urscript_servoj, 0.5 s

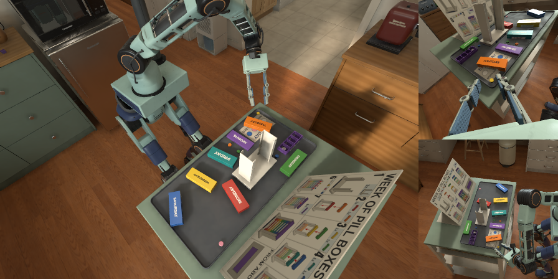R joints -28 52 44 108 -80 90 -23, 420 265 53, 59 -53 -61, -68 -73 -1, 44. Torso joints 325. Camera 751 -319 717, -44 37 -82, 73 68 -9
servoj([-0.4815, 0.9041, 0.7714, 1.8819, -1.3994, 1.5746, -0.3953])
rq_move(174)
set_torso([0.325])

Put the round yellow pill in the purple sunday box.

servoj([-0.4944, 0.9587, 0.7346, 1.8116, -1.4364, 1.5574, -0.4215])
